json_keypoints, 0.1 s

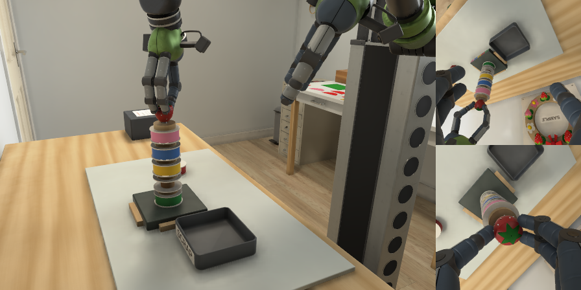R 630 128 230, 16 22 -96, 61 74 27, 26, tips 0 -23 145, 12 19 146, -12 19 146. L 501 352 298, 33 -29 -90, 66 75 0, 103, tips 0 61 146, 12 -59 147, -12 -59 147. Base. Camera 808 759 388, -39 -85 -34, -91 42 0
{"right": {"points": [610.4, 101.6, 345.7, 615.8, 111.4, 224.1, 643.7, 145.1, 236.6], "thumb": [0.0, -23.4, 144.6], "index": [11.5, 19.1, 145.7], "middle": [-11.5, 19.4, 145.6]}, "left": {"points": [462.0, 386.9, 405.9, 542.0, 398.3, 297.9, 460.4, 306.3, 297.7], "thumb": [0.0, 60.7, 145.7], "index": [11.5, -59.4, 146.5], "middle": [-11.5, -59.4, 146.5]}, "base": [0.0, 0.0, 0.000]}

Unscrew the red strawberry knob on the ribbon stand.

{"right": {"points": [631.8, 96.6, 345.7, 631.8, 114.7, 226.1, 633.9, 144.0, 234.4], "thumb": [0.0, -5.8, 138.5], "index": [11.5, 9.4, 142.8], "middle": [-11.5, 9.8, 142.8]}, "left": {"points": [462.7, 387.4, 405.4, 542.9, 399.1, 297.4, 460.8, 306.5, 297.4], "thumb": [0.0, 61.2, 145.5], "index": [11.5, -59.7, 146.4], "middle": [-11.5, -59.7, 146.4]}, "base": [0.1, 0.0, 0.000]}
